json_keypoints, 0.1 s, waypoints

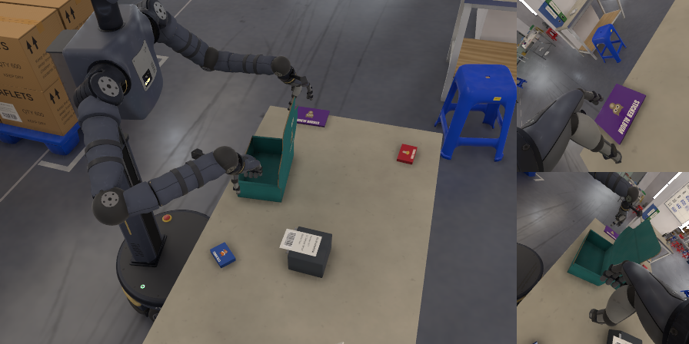R 441 -218 203, 1 0 -100, 25 97 0, 59, tips 15 10 124, 21 84 126, 4 84 125, -12 85 121, -27 87 109. L 573 343 93, -6 -9 -99, -61 -78 10, 96, tips 15 12 123, 24 -106 124, 6 -106 125, -10 -40 66, -22 -39 60. Base. Camera 703 -1204 1264, -15 69 -71, 99 14 -7
{"right": {"points": [439.9, -217.2, 323.3, 430.7, -256.0, 203.3, 450.8, -179.2, 203.2], "thumb": [14.7, 9.6, 124.5], "index": [21.2, 83.8, 125.5], "middle": [4.0, 84.1, 125.1], "ring": [-12.1, 84.7, 121.2], "little": [-27.5, 86.6, 109.5]}, "left": {"points": [579.9, 353.0, 212.5, 537.1, 297.4, 99.2, 608.4, 388.1, 87.2], "thumb": [14.9, 12.1, 123.0], "index": [24.0, -105.7, 124.1], "middle": [6.4, -106.3, 125.4], "ring": [-9.9, -39.7, 66.4], "little": [-21.5, -39.4, 59.8]}, "base": [0.0, 0.0, 0.000]}

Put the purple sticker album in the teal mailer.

{"right": {"points": [440.5, -217.8, 322.7, 431.1, -256.7, 202.7, 451.3, -179.5, 202.7], "thumb": [14.8, 9.4, 124.5], "index": [21.1, 83.8, 125.5], "middle": [4.1, 84.0, 125.0], "ring": [-12.1, 84.9, 121.2], "little": [-27.3, 86.6, 109.5]}, "left": {"points": [589.7, 367.0, 213.6, 556.7, 305.1, 100.3, 612.1, 406.3, 88.2], "thumb": [15.0, 11.8, 122.9], "middle": [6.5, -106.0, 125.3], "ring": [-10.0, -39.7, 66.3], "little": [-21.3, -39.2, 60.2]}, "base": [-0.1, 0.0, -0.001]}
